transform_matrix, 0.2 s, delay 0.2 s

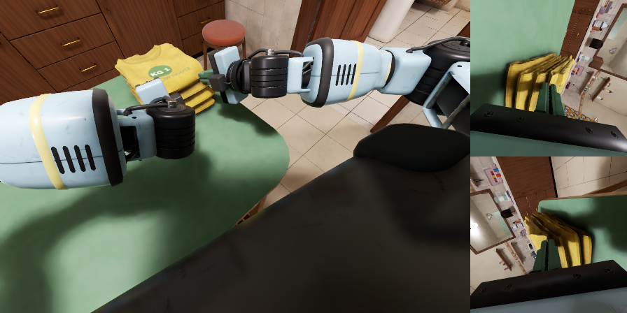R 623 -188 78, 86 31 -42, -42 -7 -91, 2. L 603 -54 78, 91 -3 -41, 41 7 91, 3. Base. Head -30 58. Camera 198 -34 396, 46 -27 -85, -50 -87 0
right matrix: 0.306 -0.417 0.856 0.623 -0.949 -0.065 0.307 -0.188 -0.073 -0.906 -0.416 0.078; gripper: 0.002
left matrix: -0.003 0.409 0.913 0.603 0.997 0.069 -0.028 -0.054 -0.075 0.910 -0.408 0.078; gripper: 0.003
base: 0.000 0.000 0.000
head: -0.524 1.011

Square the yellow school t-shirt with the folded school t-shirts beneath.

right matrix: 0.305 -0.421 0.854 0.624 -0.949 -0.065 0.308 -0.188 -0.074 -0.905 -0.419 0.074; gripper: 0.003
left matrix: -0.004 0.413 0.911 0.604 0.997 0.071 -0.028 -0.054 -0.076 0.908 -0.412 0.075
head: -0.521 1.011
